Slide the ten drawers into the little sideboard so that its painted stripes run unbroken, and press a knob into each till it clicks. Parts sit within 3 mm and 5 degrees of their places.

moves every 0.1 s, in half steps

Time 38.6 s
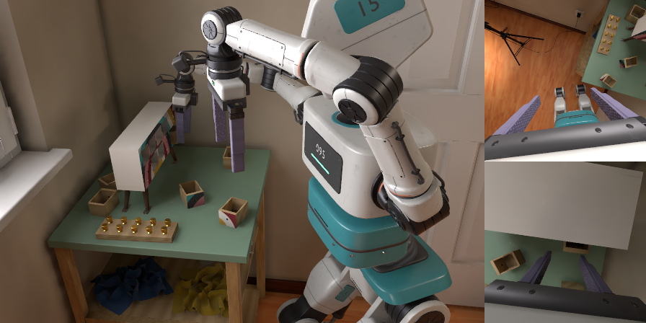C530 R436687618487599502516500599070e517635624 L484621464500600500472500596128e541569417

R467498492
R462500505500500500500
R464500507
R474498504
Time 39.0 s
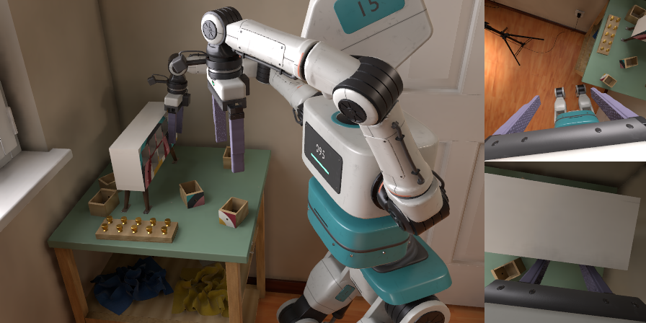C530 R429686619487599503516500599070e513628622 L484621464500600500472500596128e541569417

R486500501
R494500500
hold
hold
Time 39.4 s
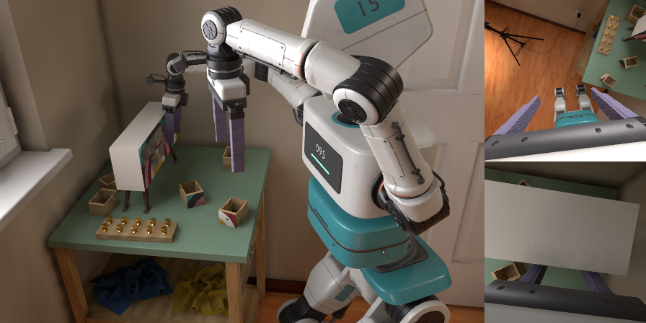C530 R428686619486599502516500599070e512626621 L484621464500600500472500596128e541569417

R507502491500504500504
R516504479500510500500
R527510456500522502500
R533516431500534502500
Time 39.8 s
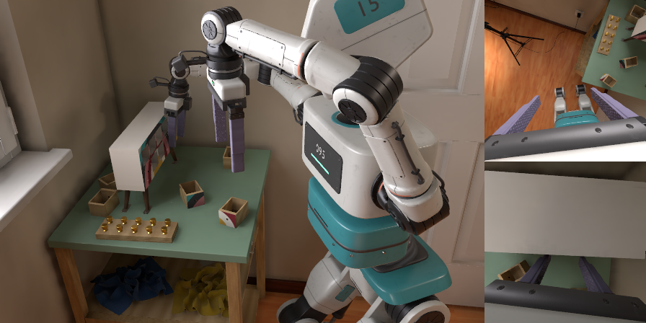C530 R432688612486599504528500596074e514629622 L484621464500600500472500596128e541569417

R537520407500544500500
R538524391500552500500
R538526385500556502500
R535526383500558502500e464452479
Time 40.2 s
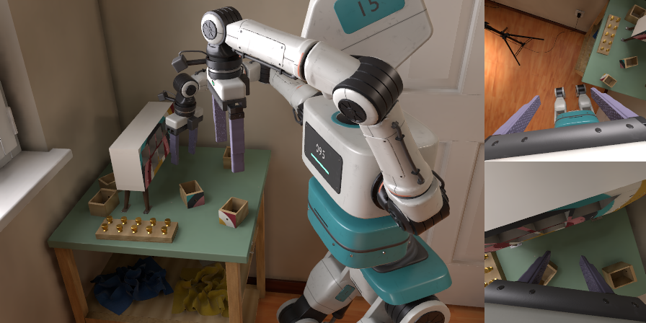C530 R440693588487599511563499578074e513628622 L484621464500600500472500596128e541569417

R537528383498558500500e449442466
R536528387498554500500e440440454
R531528401498548500500e442448450
R526530418498540500500e448462454
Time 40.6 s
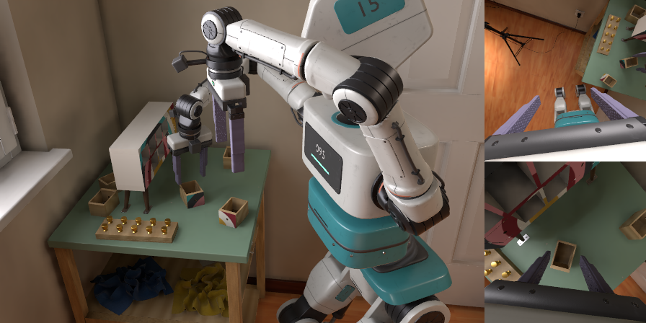C530 R448699566492598516588499548074e501615612 L484621464500600500472500596128e541569417

R518526447498526500500
R510518471498512500500
R503510488
hold
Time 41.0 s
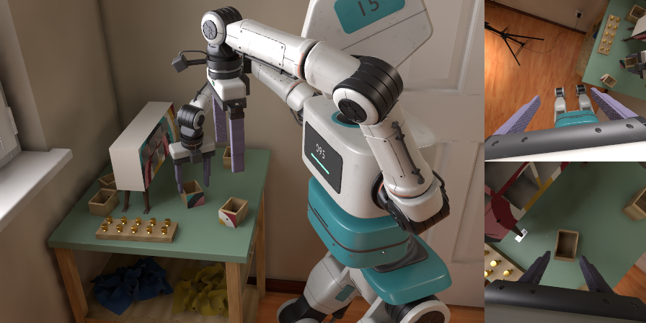C530 R450702560493598517592500540074e496612607 L484621464500600500472500596128e541569417

hold
hold
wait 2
R498500500500502500500
hold
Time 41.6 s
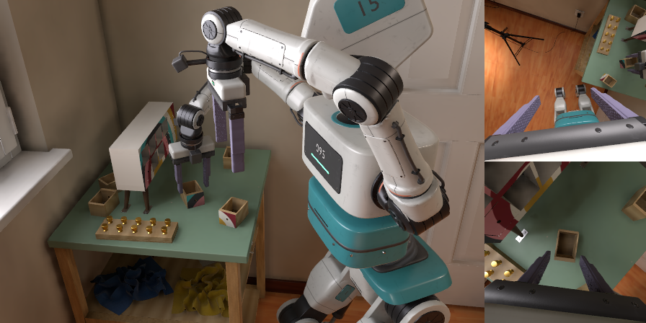C530 R449702560493598516592500540074e496612607 L484621464500600500472500596128e541569417

hold
hold
R500508500
R502520500
R502536500
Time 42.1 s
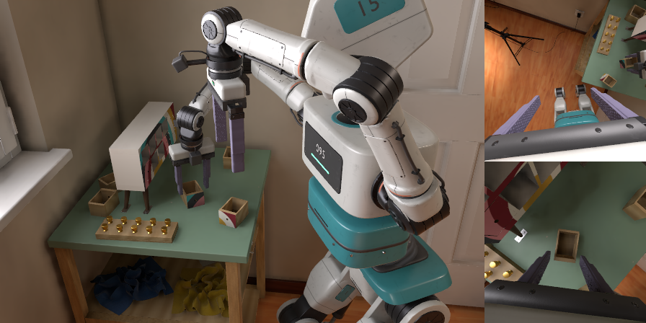C530 R449704560493598516592500539074e495612607 L484621464500600500472500596128e541569417

R502544500500498500500
R500538500
R500526500498500500460
R500512500498500500460
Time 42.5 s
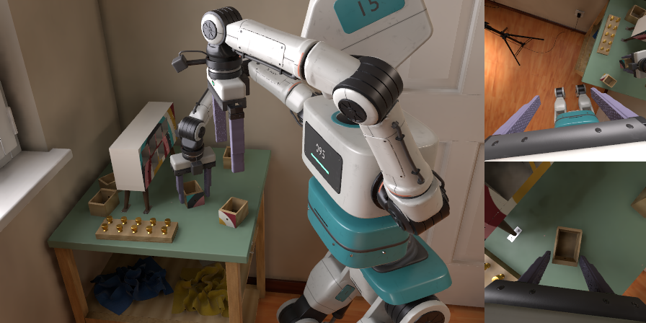C530 R450712560493598516592500540074e493614605 L484621464500600500472500596128e541569417

R500504500500500500460
hold
hold
R500500500500500500460
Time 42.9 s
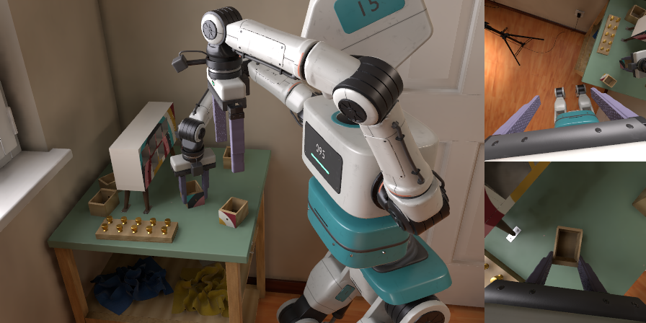C530 R450713560493598516592500540057e493614605 L484621464500600500472500596128e541569417

R500498500500500500490
R500486498500498500490
R498470498500492500490
R492446499500476500500
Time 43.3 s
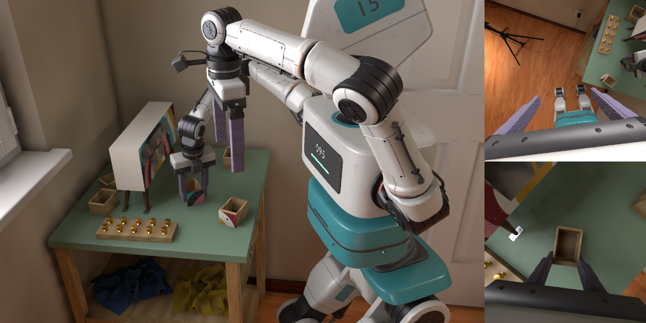C530 R449710560493598516591500542057e494613606 L484621464500600500472500596128e541569417

R486422497500456500500
R479402493500434500500e530492520
R473392492500418500500
R469394492502414498500
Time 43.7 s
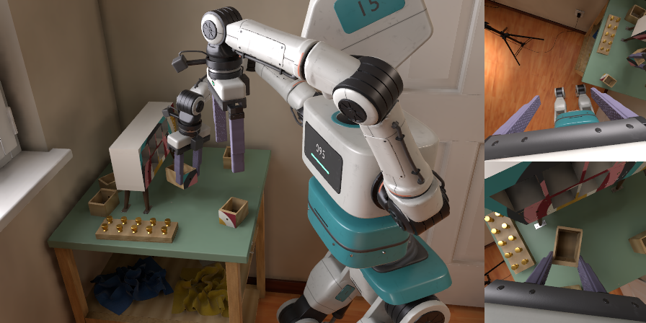C530 R445690558486599510562501579057e500611610 L484621464500600500472500596128e541569417

R467404494502418500500
R468428496502438500500
R468452498500460500500
R472476500500478500500
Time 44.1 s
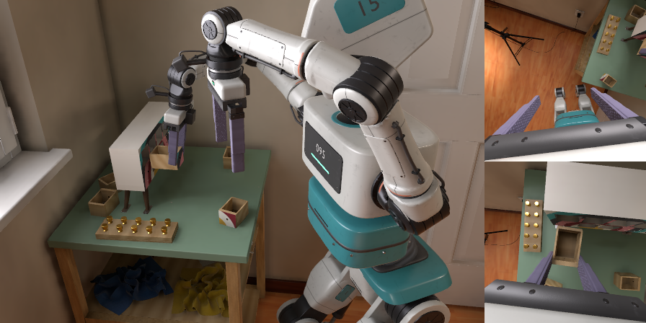C530 R438673557484599503519500598057e501608610 L484621464500600500472500596128e541569417

R480492501
R490500503
hold
hold
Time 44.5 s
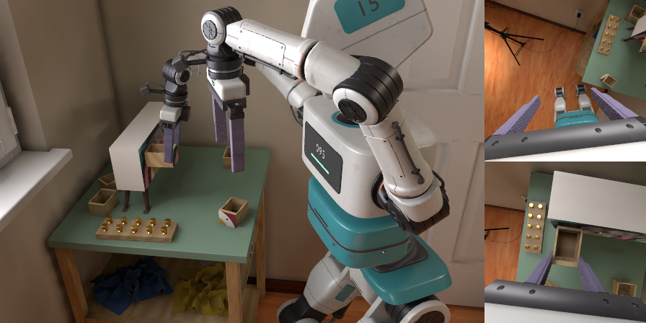C530 R435672558483599502515500599057e501607609 L484621464500600500472500596128e541569417

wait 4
R502500498
hold
R500500500
hold
hold
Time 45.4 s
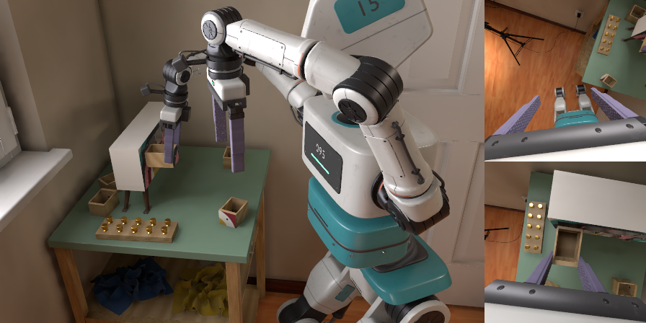C530 R436672558483599502515500599057e501607609 L484621464500600500472500596128e541569417

R496500500
R492500501
R484500503
R476500504502500502500
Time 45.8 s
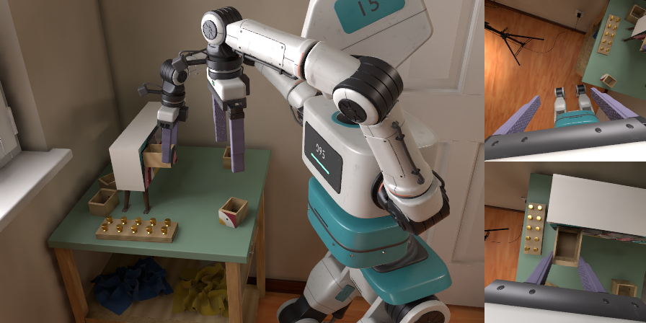C530 R433672558483599502515500599057e500607608 L484621464500600500472500596128e541569417

R468500504
R458500507
R452500508
R452500508
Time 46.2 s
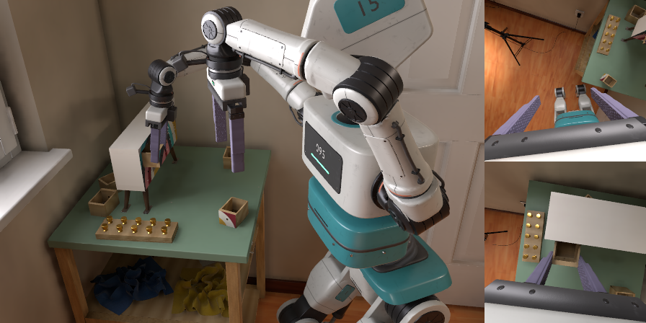C530 R424673559483599503515499599057e496605604 L484621464500600500472500596128e541569417

R462500507
R474500504500502502513
R486500503
R496500502500500500500
